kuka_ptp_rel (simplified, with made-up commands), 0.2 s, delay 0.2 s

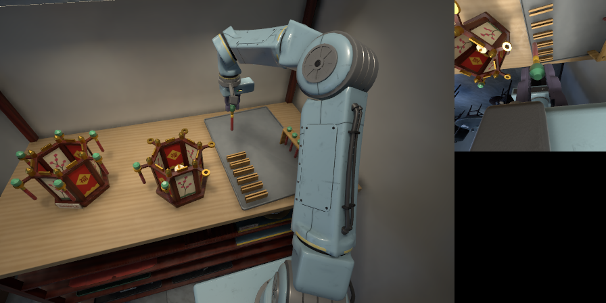R joints 27 37 46 82 -52 86 -9, 612 0 324, 0 0 -100, 8 -100 0, 21. Torso joints 579. Base. Camera 18 164 747, 67 -18 -72, -25 -97 0

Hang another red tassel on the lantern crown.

PTP_REL {A1 -5.85, A2 2.45, A3 0.44, A4 -5.01, A5 -2.95, A6 3.77, A7 2.77}
GRIP(0.4)
